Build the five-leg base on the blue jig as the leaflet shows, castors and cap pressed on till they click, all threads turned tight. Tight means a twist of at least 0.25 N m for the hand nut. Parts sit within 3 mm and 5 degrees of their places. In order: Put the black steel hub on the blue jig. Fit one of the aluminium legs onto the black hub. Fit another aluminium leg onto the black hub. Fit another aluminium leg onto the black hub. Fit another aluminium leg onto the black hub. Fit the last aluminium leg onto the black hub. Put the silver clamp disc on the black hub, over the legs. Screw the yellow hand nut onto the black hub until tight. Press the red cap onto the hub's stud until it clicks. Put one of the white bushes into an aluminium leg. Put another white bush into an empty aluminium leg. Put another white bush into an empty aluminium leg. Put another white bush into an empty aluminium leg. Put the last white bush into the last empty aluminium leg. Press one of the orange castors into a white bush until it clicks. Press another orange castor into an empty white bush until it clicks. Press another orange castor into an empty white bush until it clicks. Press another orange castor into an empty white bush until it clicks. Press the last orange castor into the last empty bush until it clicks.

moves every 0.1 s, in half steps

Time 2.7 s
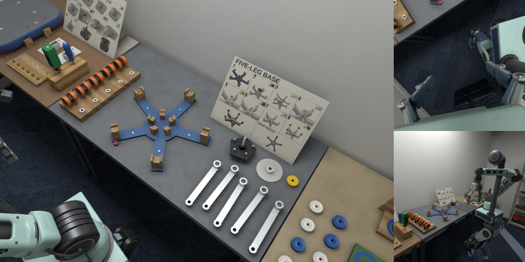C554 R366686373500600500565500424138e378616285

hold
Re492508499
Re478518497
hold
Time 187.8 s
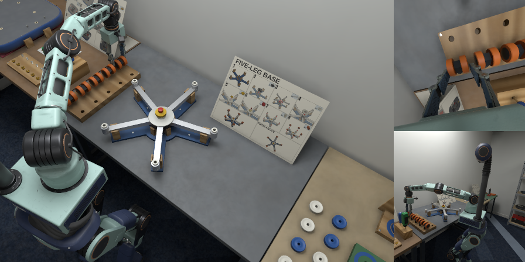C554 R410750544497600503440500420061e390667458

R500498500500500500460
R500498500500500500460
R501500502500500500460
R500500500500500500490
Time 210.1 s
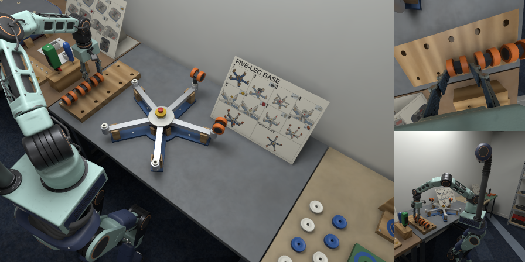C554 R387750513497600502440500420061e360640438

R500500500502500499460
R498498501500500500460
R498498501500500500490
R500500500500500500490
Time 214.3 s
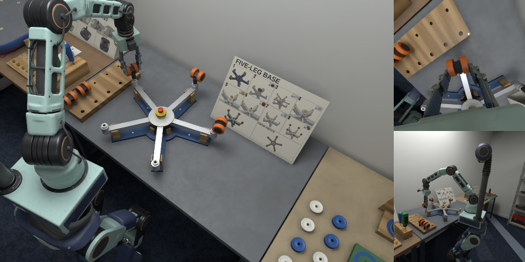C554 R436729504500600500582500557052e403620432

R500520500
R500516500
R500514500
R500512500
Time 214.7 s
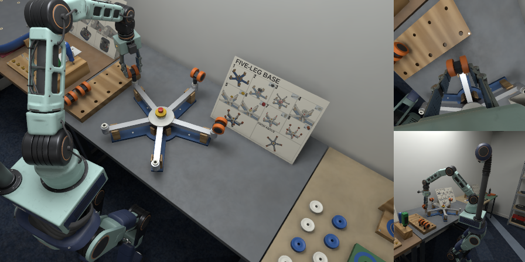C554 R436733504500600500582500557052e403621433

R499512498
R499516498
R502520499
hold
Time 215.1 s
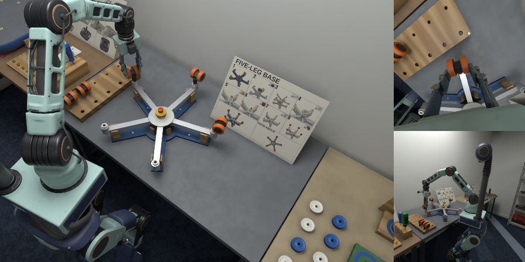C554 R436733504500600500582500557052e402622434

hold
R499520498
R499522498
R500526500
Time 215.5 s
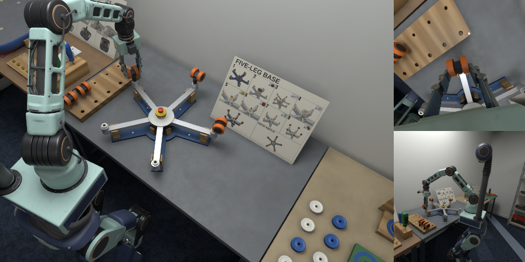C554 R436733504500600501582500557052e402622434

R501502502500500500500
hold
R502502499
hold
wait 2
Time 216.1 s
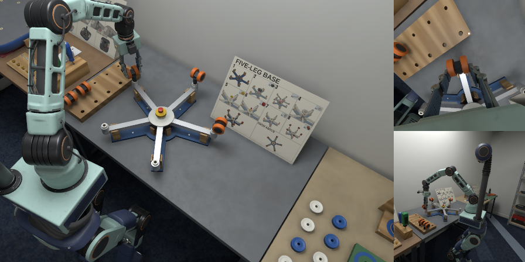C554 R436733504500600500582500557052e402622433

R502502499500500500510
R500502497498500501508
hold
hold
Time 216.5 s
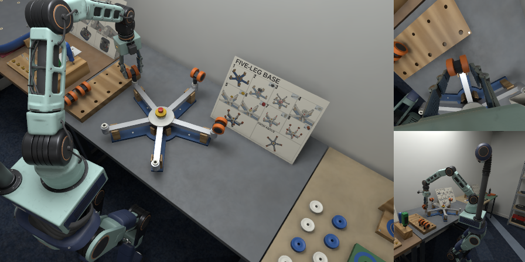C554 R436733504500600500582500557060e403622434

hold
hold
R500480500
R500456500
